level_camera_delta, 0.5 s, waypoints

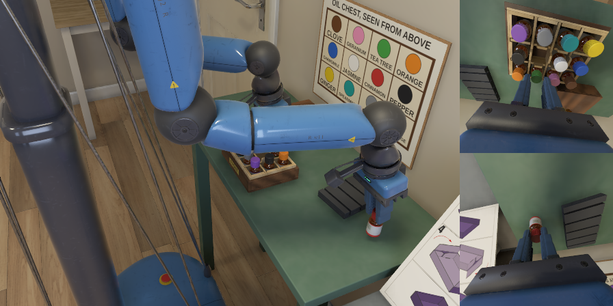R 287 578 587, 19 98 8, -38 0 93, 20. L 107 570 836, 19 98 8, -38 0 92, 25. Base. Camera 657, -1 59 81, 100 1 0

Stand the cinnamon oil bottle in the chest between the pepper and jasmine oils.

R453423551500500500480 L539481595500449500521 B500500500
